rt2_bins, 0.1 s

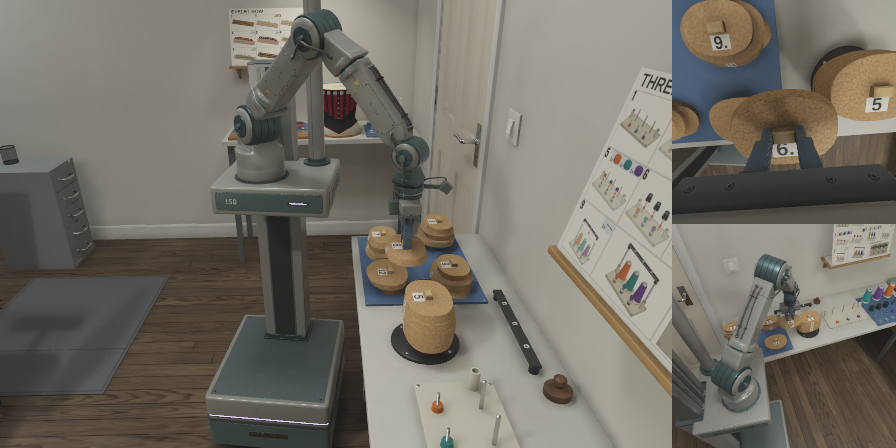R 356 439 186, 0 0 -100, 99 13 0, 27. Base. Camera 1455 407 740, -90 -12 -42, -12 99 -2

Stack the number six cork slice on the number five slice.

0 146 135 129 128 128 128 216 128 128 128
